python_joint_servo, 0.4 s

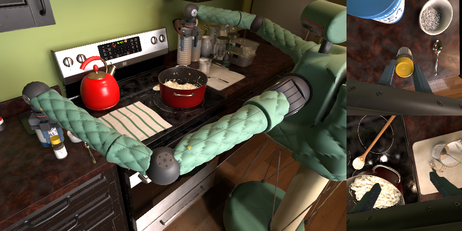R joints 100 21 -82 91 99 -101 72, 779 54 1155, 0 0 -100, 0 -100 0, 110. L joints 39 77 -15 67 71 -107 129, 628 970 1019, 0 0 -100, -51 -86 0, 38. Torso joints 625. Camera -168 1075 1628, 59 -56 -59, -68 -74 2
right.servo_j([1.745, 0.372, -1.436, 1.595, 1.734, -1.758, 1.249])
right.gripper.move(0.110)
left.servo_j([0.678, 1.350, -0.270, 1.176, 1.231, -1.875, 2.259])
left.gripper.move(0.038)
torso.move(0.625)

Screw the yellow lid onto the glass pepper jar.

left.servo_j([0.662, 1.356, -0.265, 1.181, 1.246, -1.862, 2.219])
left.gripper.move(0.000)
